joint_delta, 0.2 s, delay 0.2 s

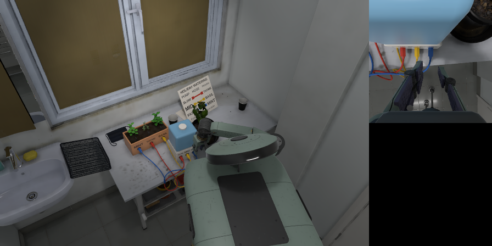R joints 65 102 -77 132 -83 83 -128, 619 39 137, 21 7 -98, 30 -95 0, 33. Torso joints 599. Base. Camera -438 283 1404, 71 -11 -70, -15 -99 0

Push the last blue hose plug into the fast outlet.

R538530607504600549489517 B500500500
